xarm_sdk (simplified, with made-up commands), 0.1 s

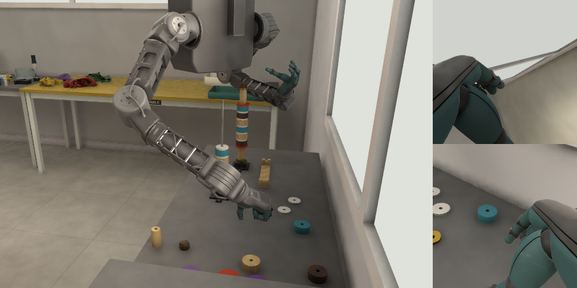R 465 -271 111, -29 26 -92, 65 76 1, 44, tips 15 7 124, 15 87 125, 6 44 74, -10 40 66. L 205 151 492, -18 -76 63, -96 -2 -29, 96, tips 15 12 123, 21 -106 124, 4 -106 125, -13 -107 122. Base. Camera 1085 -1022 695, -68 65 -34, 69 73 1
right.set_servo_cartesian([465.0, -271.3, 110.8, 179.5, -23.0, 139.9])
right.set_gripper_position(388)
right.move_thumb(15.2, 6.6, 124.3)
right.move_index(15.3, 87.3, 125.3)
right.move_middle(5.7, 43.6, 74.5)
right.move_ring(-9.8, 40.4, 66.2)
left.set_servo_cartesian([205.1, 151.0, 492.0, -25.1, -46.1, 109.6])
left.set_gripper_position(850)
left.move_thumb(15.0, 12.0, 123.1)
left.move_index(21.1, -105.7, 124.2)
left.move_middle(4.0, -106.2, 125.3)
left.move_ring(-12.5, -106.9, 121.5)
base.move(0.0, 0.0, 0.0)

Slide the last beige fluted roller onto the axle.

right.set_servo_cartesian([486.7, -300.4, 99.6, 179.3, -22.5, 131.1])
right.set_gripper_position(389)
right.move_thumb(15.2, 6.7, 124.3)
right.move_index(15.3, 87.4, 125.3)
right.move_middle(5.7, 43.7, 74.6)
right.move_ring(-9.8, 40.4, 66.5)
left.set_servo_cartesian([205.2, 151.3, 492.1, -25.1, -46.0, 109.7])
base.move(0.0, 0.1, 0.0)
